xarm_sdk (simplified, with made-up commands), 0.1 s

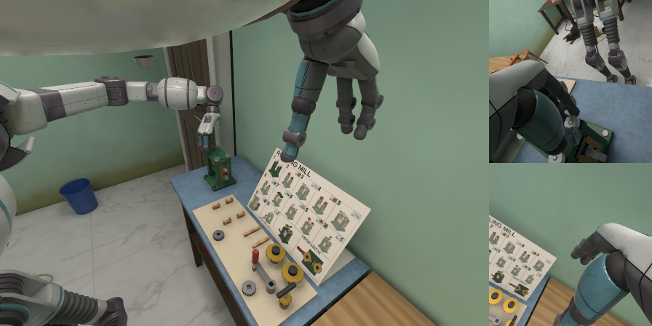R 579 -381 566, 0 0 -100, 100 0 0, 119, tips 21 -14 152, 30 130 154, 6 130 155. L 676 321 184, 0 -1 -100, 70 71 -1, 15, tips 22 -40 152, 33 -77 154, 8 -74 153. Camera 311 -566 721, 46 70 -56, 83 -55 -1
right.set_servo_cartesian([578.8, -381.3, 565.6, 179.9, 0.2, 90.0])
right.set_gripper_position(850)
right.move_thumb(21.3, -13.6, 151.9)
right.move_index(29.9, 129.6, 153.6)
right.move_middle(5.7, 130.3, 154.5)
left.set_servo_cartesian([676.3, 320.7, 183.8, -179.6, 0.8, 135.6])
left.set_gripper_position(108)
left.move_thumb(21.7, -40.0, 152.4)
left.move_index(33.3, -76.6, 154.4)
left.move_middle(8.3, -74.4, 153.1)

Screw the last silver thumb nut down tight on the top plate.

right.set_servo_cartesian([578.7, -380.9, 566.0, 179.8, 0.1, 90.1])
right.move_thumb(21.2, -13.5, 151.9)
left.set_servo_cartesian([676.3, 321.3, 183.9, -180.0, 0.5, 122.5])
left.set_gripper_position(2)
left.move_thumb(24.2, -61.5, 145.4)
left.move_index(31.7, -62.2, 149.6)
left.move_middle(8.2, -64.6, 148.4)
